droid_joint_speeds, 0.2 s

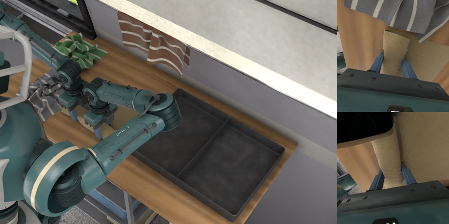R joints 95 15 -114 105 88 -67 0, 379 -12 17, 1 0 -100, 100 -2 1, 46. L joints 100 30 -121 114 87 -63 -8, 383 107 18, 1 0 -100, 100 -1 1, 46. Torso joints 380. Base. Camera -255 -763 1290, 51 38 -78, 60 -80 0

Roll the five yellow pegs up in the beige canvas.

[0.00, -0.01, 0.00, 0.03, -0.01, 0.00, 0.04, 0.61, 0.00, 0.00, 0.00, 0.05, -0.04, 0.00, 0.06, 0.61, 0.001, 0.000, 0.000, 0.00]
